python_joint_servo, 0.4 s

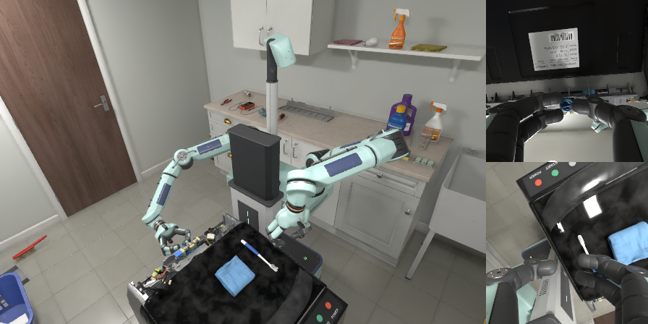R joints -69 -33 98 104 17 93 -23, -388 -349 1091, 0 16 -99, -87 49 8, 31, tips 0 -28 159, 15 26 160, -15 25 160. L joints -34 -83 146 58 -58 86 11, -588 76 900, -3 -100 1, 100 -3 2, 12, tips 0 18 158, 15 -16 160, -15 -17 160. Torso joints 540. Camera -961 -733 1869, 59 60 -54, 69 -73 -6
right.servo_j([-1.196, -0.578, 1.717, 1.823, 0.297, 1.624, -0.404])
right.gripper.move(0.031)
right.move_thumb(0.000, -0.028, 0.159)
right.move_index(0.015, 0.026, 0.160)
right.move_middle(-0.015, 0.025, 0.160)
left.servo_j([-0.585, -1.456, 2.545, 1.018, -1.007, 1.505, 0.194])
left.gripper.move(0.012)
left.move_thumb(0.000, 0.018, 0.158)
left.move_index(0.015, -0.016, 0.160)
left.move_middle(-0.015, -0.017, 0.160)
torso.move(0.540)

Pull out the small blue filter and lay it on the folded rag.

right.servo_j([-1.196, -0.580, 1.718, 1.825, 0.299, 1.622, -0.404])
right.gripper.move(0.030)
right.move_thumb(0.000, -0.027, 0.159)
left.servo_j([-0.632, -1.462, 2.494, 1.065, -0.968, 1.440, 0.278])
left.move_thumb(0.000, 0.018, 0.159)
left.move_index(0.015, -0.016, 0.159)
torso.move(0.541)
